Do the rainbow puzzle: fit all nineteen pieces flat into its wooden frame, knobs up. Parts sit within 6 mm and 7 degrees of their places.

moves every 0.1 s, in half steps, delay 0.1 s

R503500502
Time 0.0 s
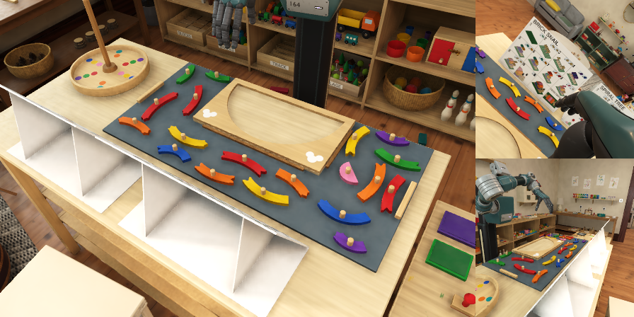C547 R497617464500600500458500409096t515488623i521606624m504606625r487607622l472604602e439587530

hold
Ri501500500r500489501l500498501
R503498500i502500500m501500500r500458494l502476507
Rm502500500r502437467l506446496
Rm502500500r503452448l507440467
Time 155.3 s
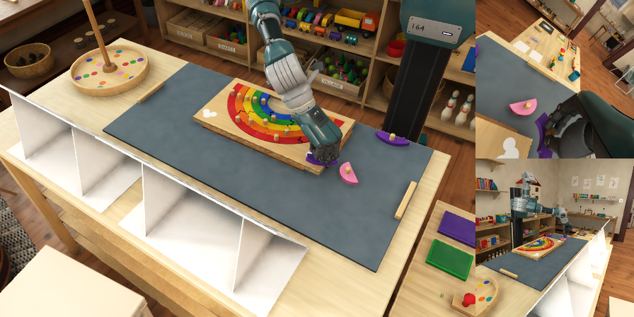C547 R541671418500600500577500436006t515535625i524556626m506556625r490540563l479539557e510611514

R480500625502474501500e491504600
R479500626503472500500
R479500626501472498500
R480502625501472498500
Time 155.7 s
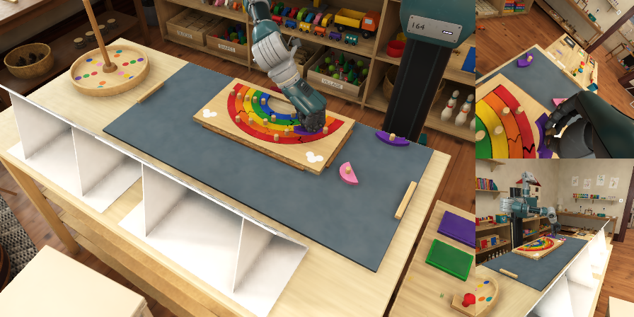C547 R536671445500600500588500453006t515535625i524556626m506556625r490540563l479539557e509613537

R482502619503474500500
R483504607503478500500
R487516578503484500500
R493526550503488500500
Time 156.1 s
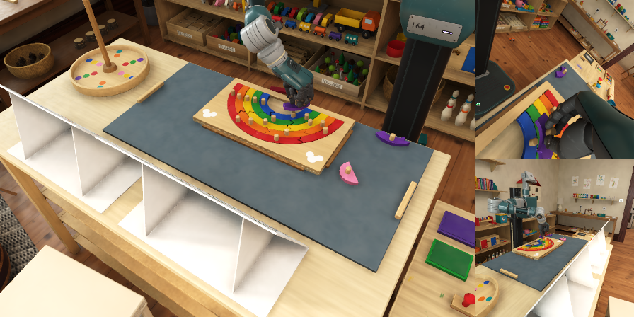C547 R532672469500600500595500469006t515535625i524556626m506556625r490540563l479539557e512614554

R498520523
hold
R502500501
hold
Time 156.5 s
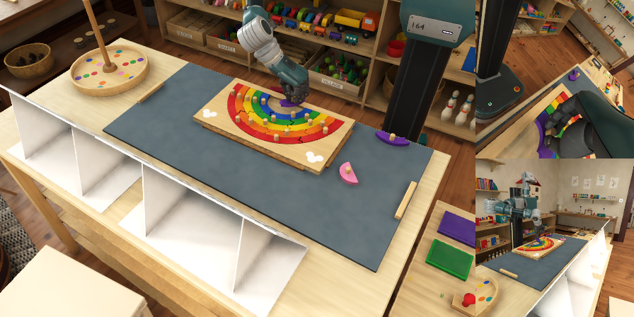C547 R531675473501600501596500472006t515535625i524556626m506556625r490540563l479539557e513615556

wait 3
R501498498
hold
hold
R503500500
hold
R503504500
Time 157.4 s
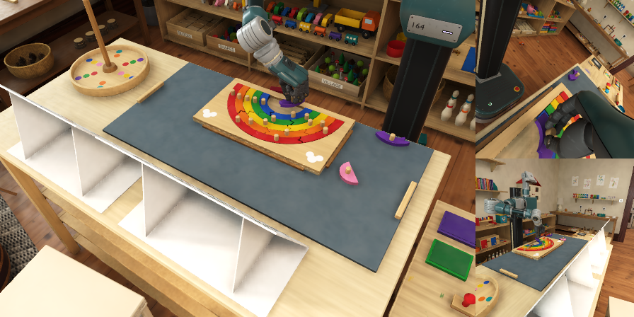C547 R531676473501600501596500472006t515535625i524556626m506556625r490540563l479539557e513615555

R503512500503500502500
R503520500506500502500
R503522500
R503522500
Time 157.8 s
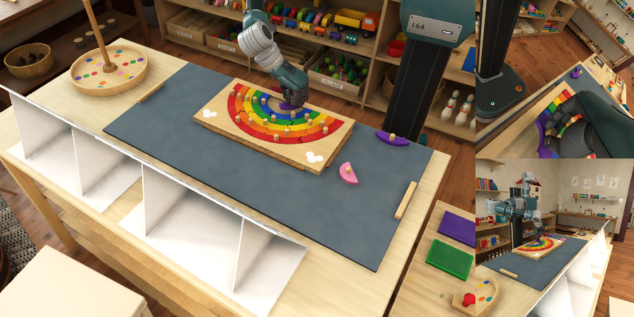C547 R531679473500600504596501472006t515535625i524556626m506556625r490540563l479539557e512616554

R503522500
R503518500
R504512501e497494498
R504506501499496502500e499494494
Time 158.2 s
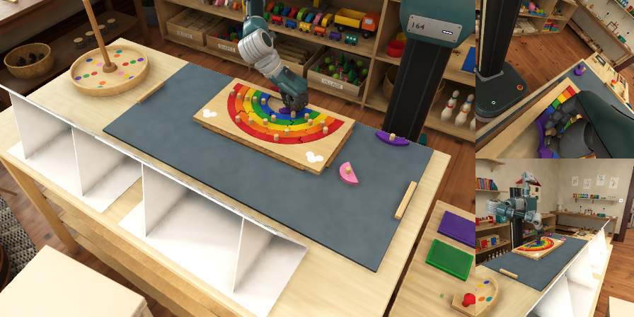C547 R531684473500600504596501472006t515535625i524556626m506556625r490540563l479539557e512616553

R508502499499492502500
R508500499500494500500
R506500499
hold
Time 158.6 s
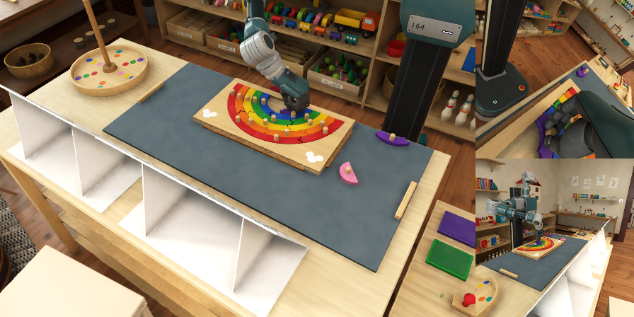C547 R532684472499600503597501476006t515535625i524556626m506556625r490540563l479539557e512616552

hold
R502500501t501502499i500499500m500499500l500500499
R502502501t500501500m500499500l500500499
Rt500499500i500501500m500501500l500500501
R502500501t500499500i500502500m500502500l500500501
R502494501t500498500i500503500m500503500
R503484500t500497500i500503500m500503500
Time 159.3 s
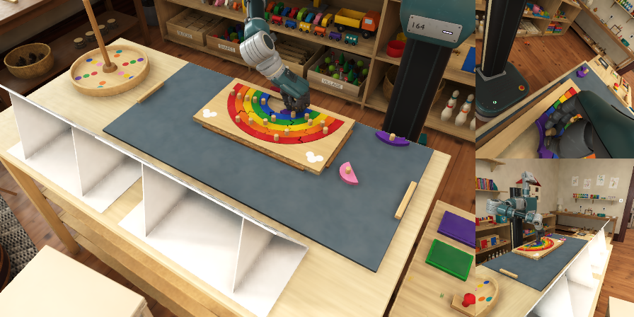C547 R532684473500600503597501476008t515533625i524557626m506557625r490540563l478539558e512616552

R503468500t500495500i500507500m500506500r500500501
R506460499i500507500m500507500r500500502l501500501
R516464495i500505500m500505500
R531474485r500500502l500500501
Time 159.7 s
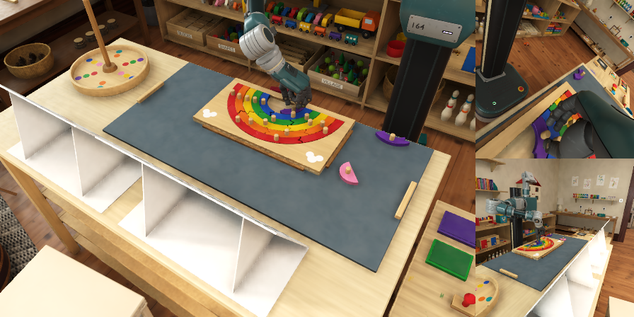C547 R532678472499600503597501476020t515529625i524564626m506564625r490540564l479539558e512615553

R560482470500502500500l500500501
R587490457498504499500
R603496449498504499500
R609498447498504499500t500501500
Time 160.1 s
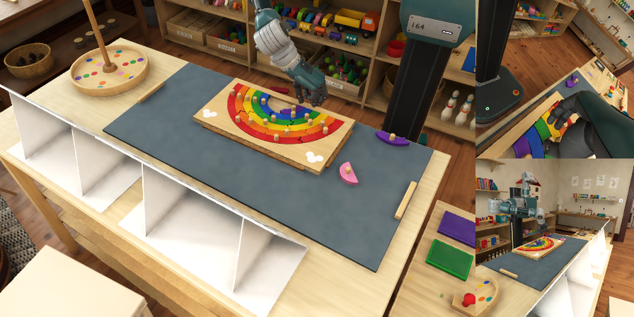C547 R546674465500600503597501474022t515528625i524565626m506565625r490540566l479539559e510614544

R612498443497504500500
R612498443497504500500
R613498445497504500500
R613500445498504499500
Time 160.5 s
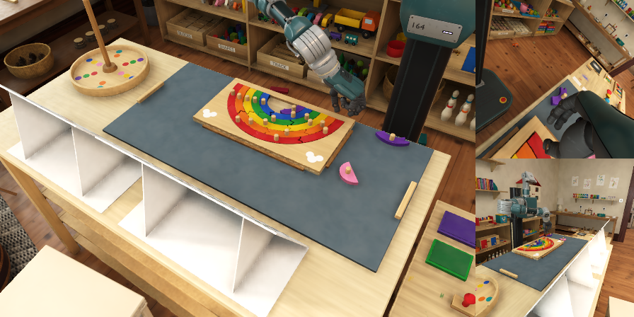C547 R570674453499600502596501471021t515529625i524565626m506565625r490540566l479539559e509615524

R606504447497504498500
R595510453497504500500
R569524467497504500500
R544534478
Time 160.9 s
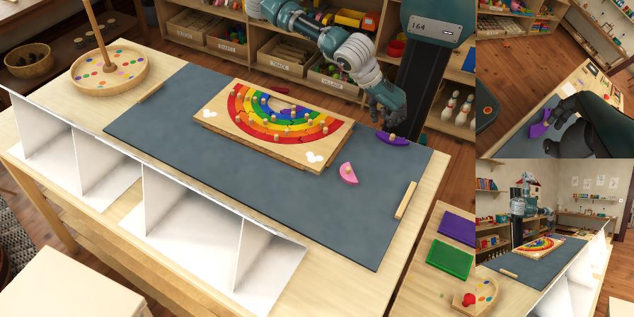C547 R592676443499600501595501469021t515529625i524565626m506565625r490540566l479539559e512617504

R520526490
hold
hold
hold
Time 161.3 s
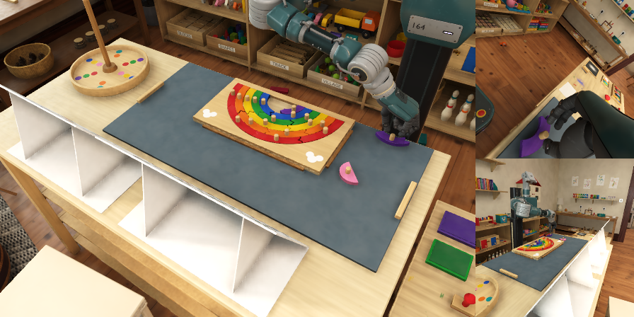C547 R595680441500600501595500468021t515529625i524565626m506565625r490540566l479539559e513618501

R502510501
R502520501
R502526501e501464488
R502524501t500503500i500496500m500497500
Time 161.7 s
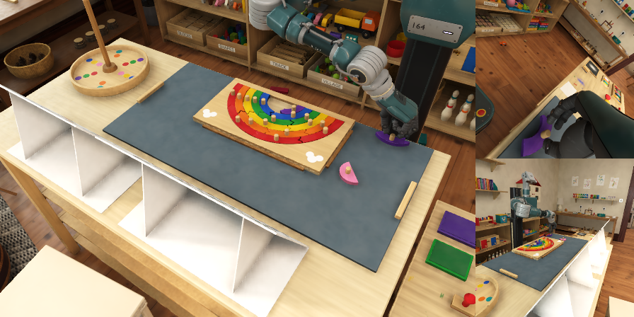C547 R595683441500600501595500468021t515529625i524565626m506565625r490540566l479539559e513616500

R503514500t500506500i500494500m500495500
R503508502i500494500m500495500
Rt500505500i500494500m500495500
Rt500505500i500494500m500495500
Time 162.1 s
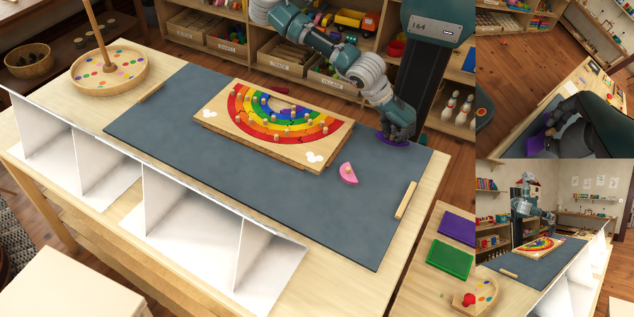C547 R595686441500600501595500468011t515534625i524560626m506560625r490540566l479539559e514615499

R503500500t500505500i499493500m500495500
Rt500502499i499497499m500499499
Rt501504498r500500499l500500499
Rr500500498l500500498
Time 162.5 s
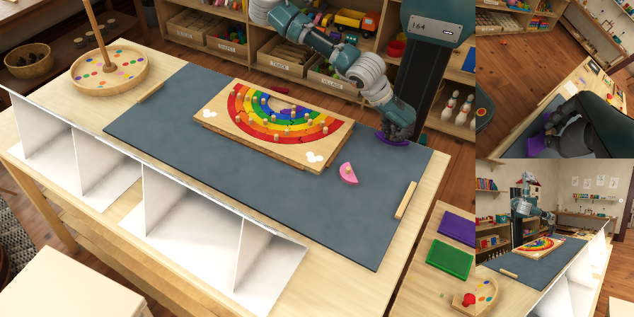C547 R595686441500600501595500468006t514535625i524556626m506557625r490540566l479539559e514615499

Rm500499500
Rr500501498
hold
R503490500
R503476500
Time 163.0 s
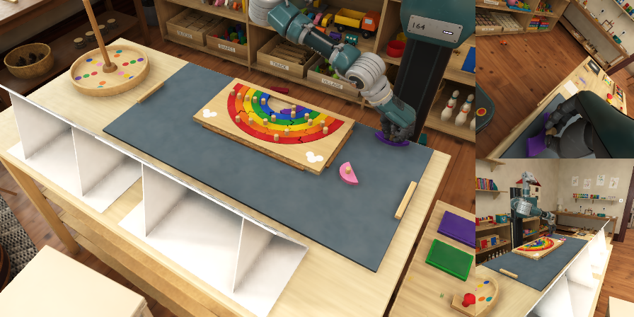C547 R595685441500600501595500468006t515536624i524556626m506557625r490541563l478539557e514615499

R503458500
R500446503
R490448510500504500500
R472458517500510500500
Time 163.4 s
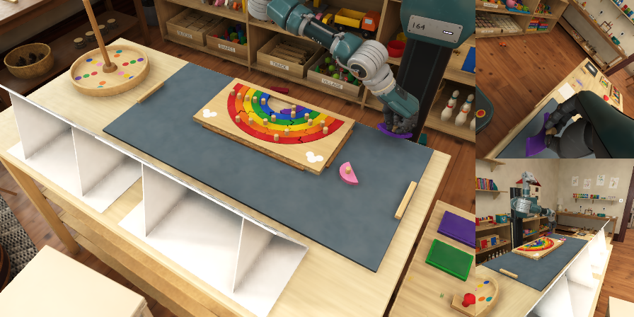C547 R594675442500600500594500467006t515536624i524556626m506557625r490541563l478539557e513611502

R442474532500518500500e480486585
R414484546500526500500e480492617
R397492555500530500500e486502639
R392498559502532501500
